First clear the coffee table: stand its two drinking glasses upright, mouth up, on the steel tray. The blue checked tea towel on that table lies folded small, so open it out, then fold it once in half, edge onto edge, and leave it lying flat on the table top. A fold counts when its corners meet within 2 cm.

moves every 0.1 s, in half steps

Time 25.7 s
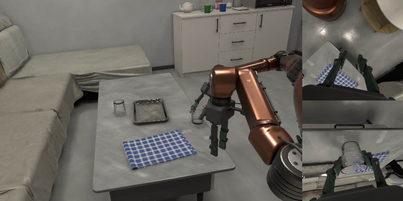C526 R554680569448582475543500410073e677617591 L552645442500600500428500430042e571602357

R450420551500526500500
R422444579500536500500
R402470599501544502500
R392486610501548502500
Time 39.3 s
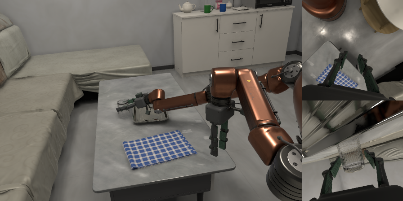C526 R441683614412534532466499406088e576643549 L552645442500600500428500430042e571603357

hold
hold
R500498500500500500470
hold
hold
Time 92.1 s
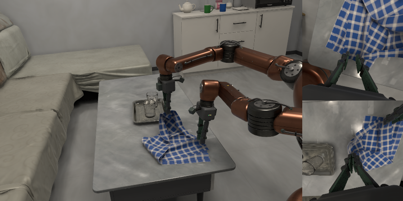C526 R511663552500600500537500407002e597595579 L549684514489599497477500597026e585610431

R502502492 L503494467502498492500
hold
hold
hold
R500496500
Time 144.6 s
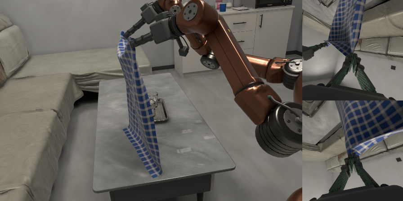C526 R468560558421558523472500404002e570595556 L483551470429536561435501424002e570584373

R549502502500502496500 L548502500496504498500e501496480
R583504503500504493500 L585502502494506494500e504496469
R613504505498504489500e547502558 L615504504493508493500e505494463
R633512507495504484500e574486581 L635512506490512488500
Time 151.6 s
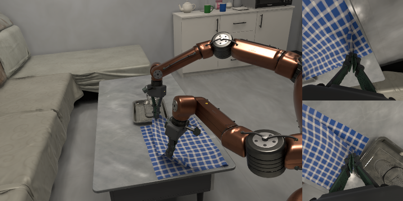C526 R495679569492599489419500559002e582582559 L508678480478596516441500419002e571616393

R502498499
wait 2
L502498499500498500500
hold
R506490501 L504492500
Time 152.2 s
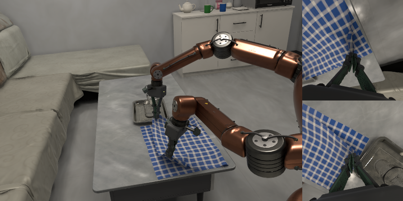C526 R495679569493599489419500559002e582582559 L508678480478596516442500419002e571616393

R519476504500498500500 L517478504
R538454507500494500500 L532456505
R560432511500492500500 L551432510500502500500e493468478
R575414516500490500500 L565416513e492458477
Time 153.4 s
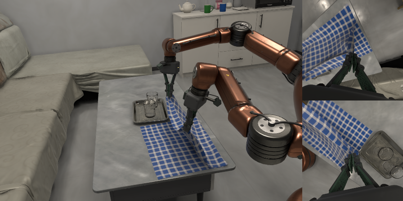C526 R515648573494599487412500547002e607573578 L529648484478596516440500420002e569601389

R420562483501506502500 L439562487501496502500
R427580483501506502500 L434582486501494502500
R433588484501508502500 L435588485501494502500
R436590486501508502500 L436590486501494502500
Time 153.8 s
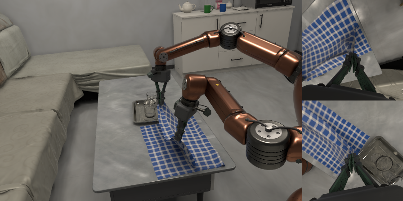C526 R503658570495599488413501550002e591573566 L519658482478596516442500419002e570607391

R439588487501508502500 L441588486501494502500e506538517
R445582488501508502500 L447582489499494503500e508532519
R455570489 L455570489499494503500
R467552493501504502500 L467552493
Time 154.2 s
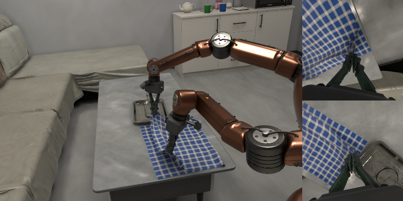C526 R492674568494599488416501554002e579582554 L508674480478596515445500417002e571613394

R481530496 L480530494
R492510498501502502500
hold
hold
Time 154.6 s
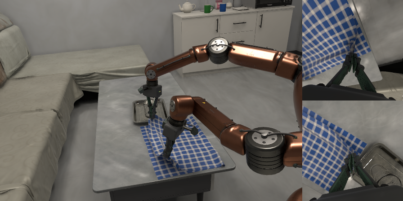C526 R489678568493599489416500554002e576586551 L506678479477596515446500416002e571615395

hold
hold
hold
R516482502 L518484502
R534466504500498500500 L537466505
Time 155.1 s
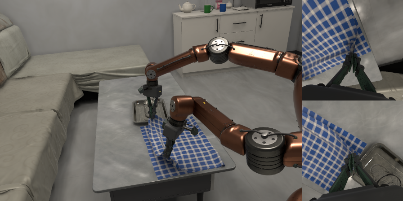C526 R489678568493599489416500554002e576585552 L506678479477596515446500416002e571615395

R561438510500496500500 L563440509500502500500
R582418513498494501500 L584418512500504500500
R599406517498494501500 L601406516499506498500e492460469
R608400516499492498500 L609398518499506498500e492452477
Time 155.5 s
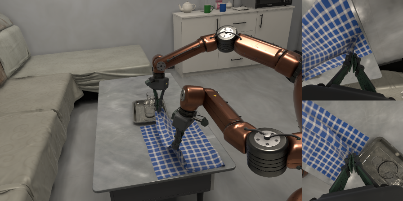C526 R499668569493599489415500553002e591574565 L516669481476596516444500417002e570612389

R612398515499492498500 L612396518499506498500e495450484
R612398515499492498500 L613398517501506497500e496452491
R616404518499490498500 L616402518501508497500e498454497
R619410518499490498500 L620408516499508498500
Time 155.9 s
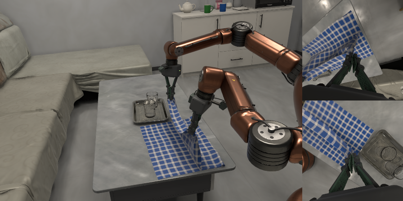C526 R519650572493599488412499548002e613575582 L536650484477596517441500419002e569604387

R623418518501490497500 L621418514499508498500
R621426517501488497500e600560547 L617428512499508498500
R601434513501490497500 L598436508499508498500
R568446506501490497500 L566448503499508498500
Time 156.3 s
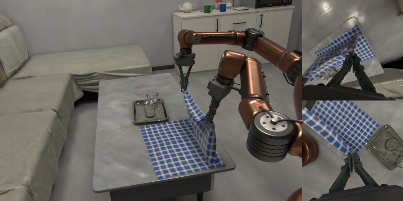C526 R538638575493599488410499543002e631585591 L555638487478596518437500422002e569598388

R500470493500496496500 L503470493499504498500
R436494482500502496500 L441496483499500498500
R391518475501506497500 L399520477499496498500
R376534473503508501500 L384536475502494499500
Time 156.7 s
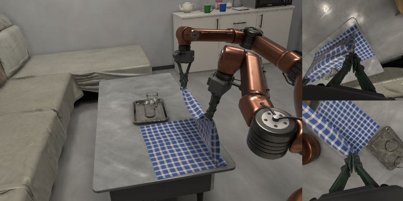C526 R533636573496599487409502542002e625581589 L550635485479596517436500423002e569596387

R381546474502508503500 L389548476501492502500
R388558477502508503500 L394560476501492502500e499526487
R399570480499508503500 L402574478499492503500
R407580482501508502500e405484430 L410582479501494502500
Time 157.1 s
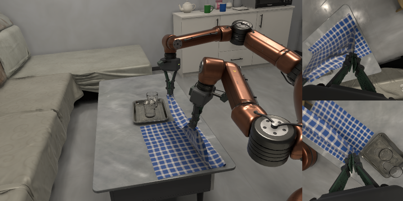C526 R514644569495599488411501546002e607571577 L533644481479596517440501420002e569601385

R418586484501508502500 L420586483501494502500
R425590484502508503500 L428588485501494502500
R433592484500508504500 L434592486499494503500
R435592485499508503500 L437590488499494503500
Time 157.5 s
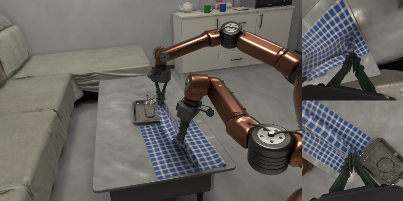C526 R501659566494599489413501550002e592572566 L520659478479596516442501418002e569608386

R441590486499508503500 L441588486499494503500
R444586486501508502500 L445584488501494502500
R453574490 L455574489501494502500
R463558491501506502500 L464558492
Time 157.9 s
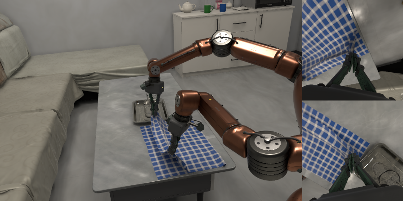C526 R492673564494599488415501553002e580580555 L510673476478596515445501417002e570615389

R477536494 L478536495
hold
hold
hold
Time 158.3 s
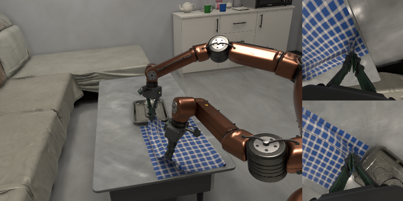C526 R489678563493599489416500555002e576584551 L508678476477596515446500416002e571617390

hold
hold
hold
R498502501499502503500 L497502499
R496508500499506506500 L494508499
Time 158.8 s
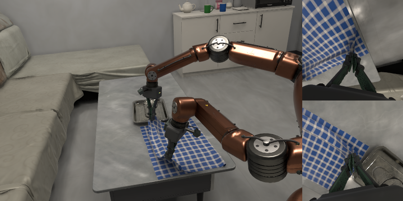C526 R489678563492599489416500555002e576584552 L508678476477596515446500416002e571617390

R490518499497510509500 L487518499e501500509
R486526500495516515500 L482526498
R482534498494520520500 L476532499
R480538499492522524500 L474536500
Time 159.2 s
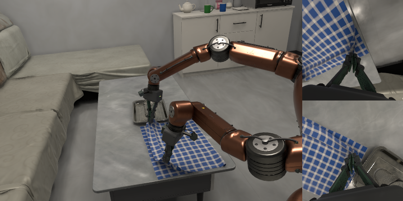C526 R486683563483598487422495562002e578584554 L504683476478596515446501416002e571618392

R479540497492522524500 L473538499
R480536499492520522500 L475534497
R484528498494516516500 L480528499
R490520499 L486518497
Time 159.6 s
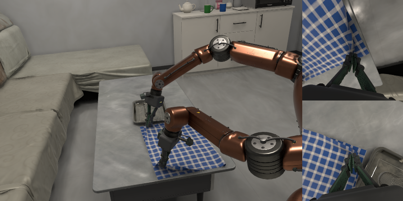C526 R483689563472595486429489570002e580585557 L500688475478596515446501416002e573620396

R496510500499506506500 L493510500
hold
hold
hold
hold
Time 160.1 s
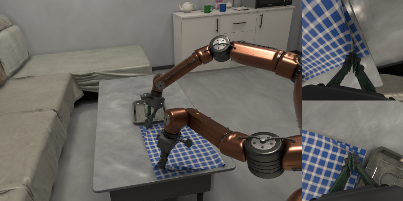C526 R483690563469594486431488571002e580585557 L499690476477596515446500416002e573621397

R500500500
R500504500
R500508500
R502512499
R502514499
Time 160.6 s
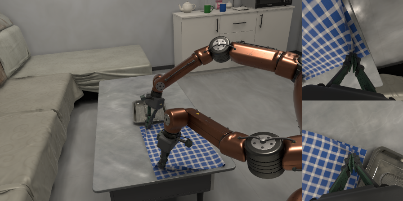C526 R482692563469594486431488571002e580586557 L499690476477596515446500416002e573621397

R502514499
R500514500
R502498499
hold
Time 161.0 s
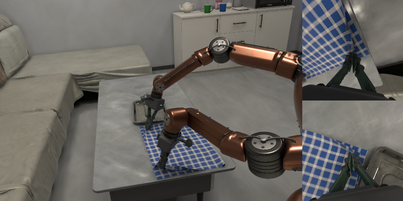C526 R482693563469594486431488571002e579587557 L499689475477596515446500416002e573621397

hold
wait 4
R500500500
hold
hold
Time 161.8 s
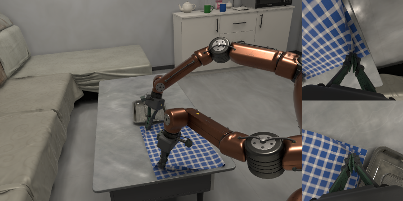C526 R482693563469594486431488571002e579587557 L499689475477596515446500416002e573621397

R500502500
hold
hold
R500502500500500500536
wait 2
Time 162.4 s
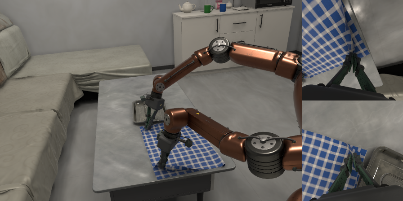C526 R482692564469594486431488571011e579587557 L499689475477596515446500416002e573621397

hold
R502502496
hold
hold
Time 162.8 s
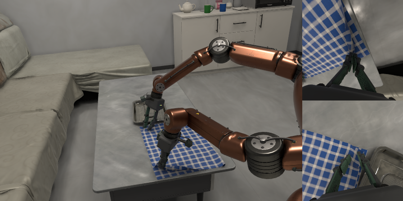C526 R482693563469594486431488571036e579587557 L499690476477596515446500416002e573621397

hold
R500500500
R496500505
R491502508
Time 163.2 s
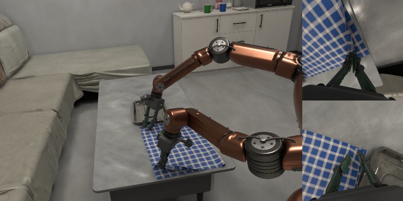C526 R482693564469594486431488571036e579587557 L499689475477596515446500416002e573621397

R487502513
R487504513
R487502513
R492504510
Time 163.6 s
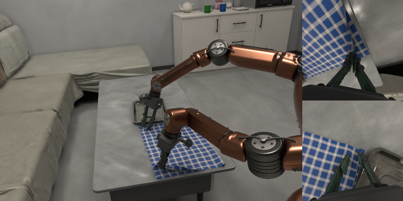C526 R480692566469594486431489572037e577589554 L499689475477596515446500416002e573621397

R494504506
R498504504
hold
hold
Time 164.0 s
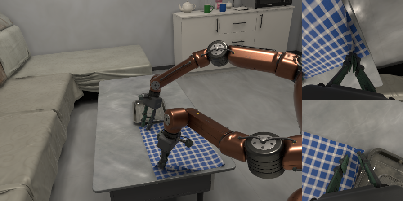C526 R479692566469594486431489572038e576590553 L499689475477596515446500416002e573621397

Re495498492 L500500500500500500520
R500504500
R500502500
hold
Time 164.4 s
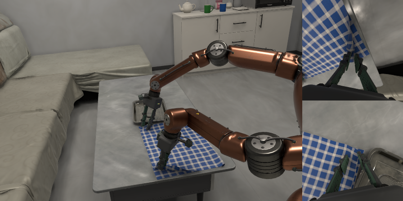C526 R479692566469594486431488572038e576589552 L499690475477596515446500416021e573621397

hold
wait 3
L501498497
L500502486
L498506471
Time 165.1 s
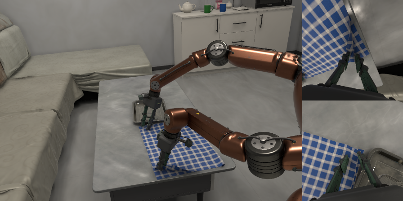C526 R479692566469594486431488572038e576589552 L499689475477596515446500416023e573621397

L495512456
L494512447
L493508438
L494504435
